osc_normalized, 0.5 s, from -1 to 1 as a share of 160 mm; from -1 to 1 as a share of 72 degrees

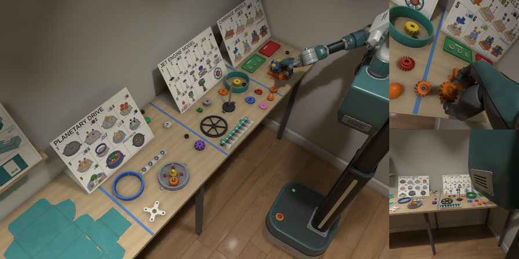R 444 -301 102, 0 0 -100, 92 -39 0, 23, tips 15 20 124, 16 73 125, 6 45 65, -10 42 58, -21 41 52. Base. Camera 109 1097 1351, 34 -51 -79, -83 -55 0

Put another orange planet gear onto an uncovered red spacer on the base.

[-0.009, 0.841, 0.006, 0.002, 0.002, 0.230, 0.83, 0.000, 0.000, 0.000, 0.000, 0.000, 0.000, 0.000, 0.000, 0.000, 0.000, 0.000, 0.000, 0.000, 0.000, 0.000, 0.000, 0.000, 0.000]
